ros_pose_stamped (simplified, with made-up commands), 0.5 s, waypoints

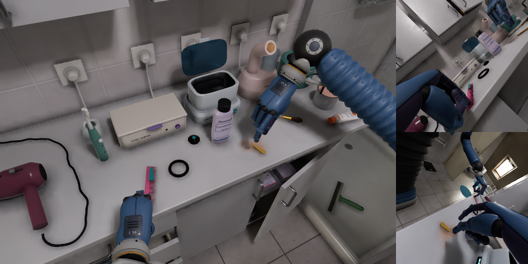R 620 -159 67, 7 6 -100, -21 98 4, 0, tips 21 50 143, 23 91 142, 7 34 81, -9 31 71. L 595 220 16, 53 -24 -81, -74 34 -58, 0, tips 22 -47 90, 15 -42 142, 7 -35 80, -9 -31 70. Camera 301 267 599, 57 -35 -74, -52 -86 1
right_pose: {position: {x: 0.6205, y: -0.1589, z: 0.0668}, orientation: {x: -0.106, y: 0.993, z: 0.027, w: 0.040}}
right_gripper: {position: 0.0000}
right_thumb: {thumb_x: 0.0206, thumb_y: 0.0501, thumb_z: 0.1426}
right_index: {index_x: 0.0231, index_y: 0.0905, index_z: 0.1425}
right_middle: {middle_x: 0.0067, middle_y: 0.0342, middle_z: 0.0807}
right_ring: {ring_x: -0.0086, ring_y: 0.0314, ring_z: 0.0707}
left_pose: {position: {x: 0.5947, y: 0.2199, z: 0.0161}, orientation: {x: -0.512, y: 0.803, z: -0.256, w: 0.164}}
left_gripper: {position: 0.0000}
left_thumb: {thumb_x: 0.0218, thumb_y: -0.0474, thumb_z: 0.0900}
left_index: {index_x: 0.0154, index_y: -0.0419, index_z: 0.1422}
left_middle: {middle_x: 0.0067, middle_y: -0.0345, middle_z: 0.0802}
left_ring: {ring_x: -0.0087, ring_y: -0.0311, ring_z: 0.0704}

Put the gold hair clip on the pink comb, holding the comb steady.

right_pose: {position: {x: 0.6072, y: -0.1615, z: 0.0306}, orientation: {x: -0.117, y: 0.992, z: 0.026, w: 0.039}}
right_thumb: {thumb_x: 0.0206, thumb_y: 0.0500, thumb_z: 0.1428}
right_index: {index_x: 0.0231, index_y: 0.0907, index_z: 0.1425}
right_middle: {middle_x: 0.0062, middle_y: 0.0341, middle_z: 0.0803}
right_ring: {ring_x: -0.0086, ring_y: 0.0314, ring_z: 0.0706}
left_pose: {position: {x: 0.5945, y: 0.2198, z: 0.0133}, orientation: {x: -0.512, y: 0.804, z: -0.254, w: 0.163}}
left_thumb: {thumb_x: 0.0217, thumb_y: -0.0473, thumb_z: 0.0900}
left_index: {index_x: 0.0154, index_y: -0.0383, index_z: 0.1407}
left_middle: {middle_x: 0.0066, middle_y: -0.0346, middle_z: 0.0802}
left_ring: {ring_x: -0.0085, ring_y: -0.0309, ring_z: 0.0711}
